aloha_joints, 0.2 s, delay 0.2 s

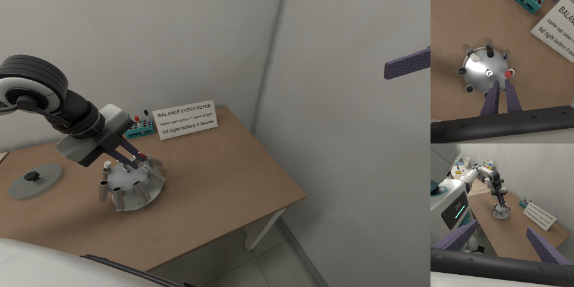R joints 80 61 -32 99 -41 92 -27, 369 -179 415, -4 87 -48, 100 0 -8, 128. L joints -17 99 31 138 -86 82 -55, 352 314 144, 27 -2 -96, 91 -30 27, 15. Torso joints 359. Base. Camera 150 21 473, 70 18 -69, 25 -97 0
[-0.300, 1.732, 0.540, 2.415, -1.498, 1.423, -0.957, 0.12, 1.397, 1.060, -0.564, 1.728, -0.712, 1.611, -0.473, 1.00, 0.359, 0.000, 0.000, 0.000]

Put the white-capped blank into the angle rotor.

[-0.392, 1.754, 0.570, 2.432, -1.545, 1.368, -0.916, 0.07, 1.394, 1.063, -0.563, 1.730, -0.711, 1.609, -0.475, 1.00, 0.360, 0.000, 0.000, 0.000]
